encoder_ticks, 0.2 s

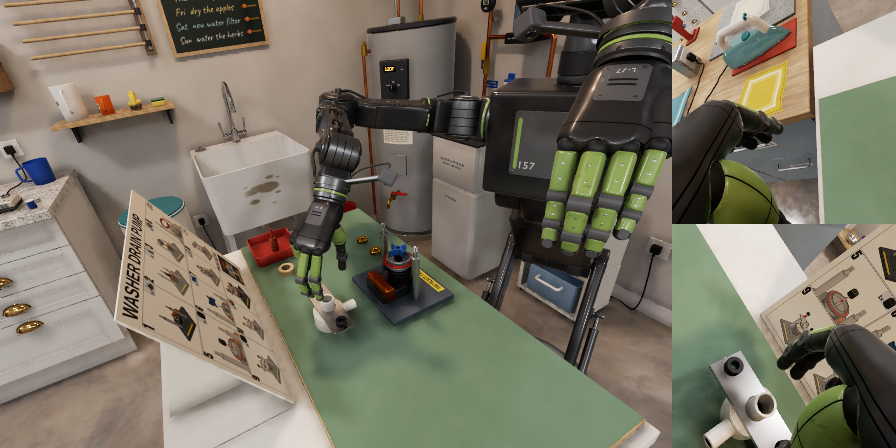R joints 107 51 -105 97 75 -58 46, 574 -233 111, 0 1 -100, 99 12 0, 71, tips 15 4 124, 24 90 125, 6 89 125, -10 40 65, -21 39 59. L joints 101 24 -59 90 65 -108 55, 527 94 304, 0 0 -100, -100 0 0, 96, tips 15 12 123, 21 -106 124, 4 -106 125, -13 -107 122, -28 -104 102. Torso joints 403. Base. Camera 911 131 496, -62 -61 -49, -64 76 -12
3262,2629,857,3155,2902,1383,2566,71,15,4,124,24,90,125,6,89,125,-10,40,65,-21,39,59,3199,2316,1380,3068,2786,815,2677,96,15,12,123,21,-106,124,4,-106,125,-13,-107,122,-28,-104,102,403,0,0,2048

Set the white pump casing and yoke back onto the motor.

3232,2622,853,3129,2880,1414,2562,71,15,4,124,24,90,125,6,89,125,-10,40,66,-21,39,59,3199,2316,1380,3068,2787,814,2677,96,15,12,123,21,-106,124,4,-106,125,-13,-107,122,-28,-104,102,403,0,0,2048
